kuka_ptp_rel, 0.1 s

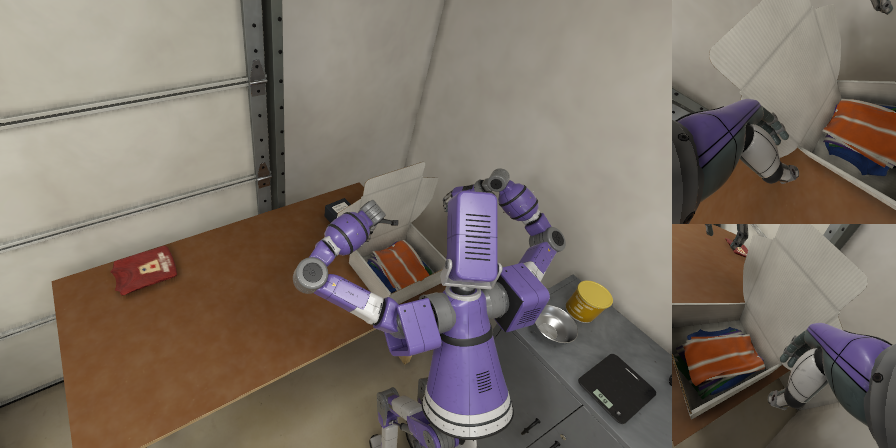R joints 114 64 -56 101 99 -83 -7, 505 -251 325, 0 0 -100, 70 71 0, 49, tips 15 15 125, 21 79 125, 4 79 126, -13 80 122. L joints 146 58 -92 121 88 -74 47, 476 146 329, 0 0 -100, -94 34 0, 44, tips 15 -17 125, 21 -76 126, 4 -76 126, -13 -77 122. Torso joints 407. Base. Camera -447 664 1390, 66 -28 -70, -31 -95 8

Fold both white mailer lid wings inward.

R: PTP_REL {A1 1.56, A2 -1.36, A3 -0.22, A4 -1.30, A5 -1.93, A6 -1.22, A7 3.40}
R: GRIP(49.8)
L: PTP_REL {A1 1.10, A2 -0.89, A3 0.23, A4 -0.72, A5 -0.17, A6 -2.24, A7 3.03}
L: GRIP(47.2)
L: SET_thumb({thumb_x 0.0, thumb_y -1.8, thumb_z 0.0})
L: SET_ring({ring_x 0.0, ring_y 1.9, ring_z 0.0})
